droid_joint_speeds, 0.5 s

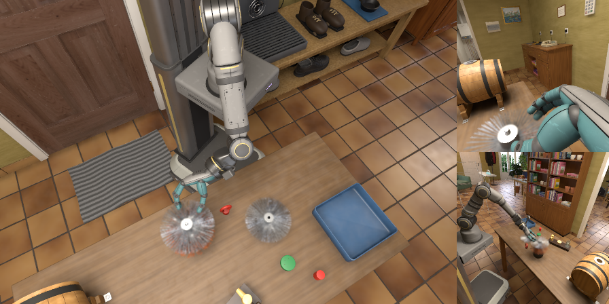R joints 60 26 15 118 82 -55 22, 280 -443 196, 35 -71 -61, -90 -45 0, 43, tips 13 11 105, 18 67 105, 4 67 105. Torso joints 528. Base. Camera 517 -578 956, -30 38 -87, 79 61 0

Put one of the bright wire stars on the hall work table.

[0.00, 0.00, 0.00, 0.00, 0.00, 0.00, 0.00, 0.31, -0.001, -0.039, -0.002, -0.009, 0.039, -0.002, 0.003, -0.060, -0.074, 0.000, 0.000, 0.000, 0.000]
